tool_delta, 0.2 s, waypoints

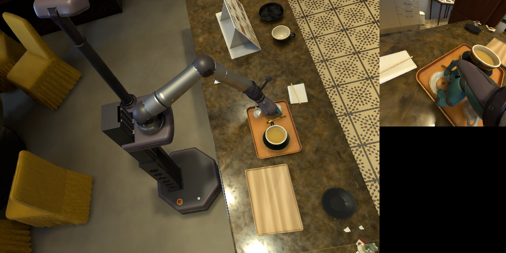R 159 1515 781, 30 93 20, 55 0 -83, 26, tips 16 18 107, 17 75 108, 6 44 68, -10 41 61, -22 40 55. Base. Camera 1532, -19 89 42, 98 21 0

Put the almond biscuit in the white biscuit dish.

R506500485500500500501t500500500i500500500m500500499r500500500l500500500 B500500500
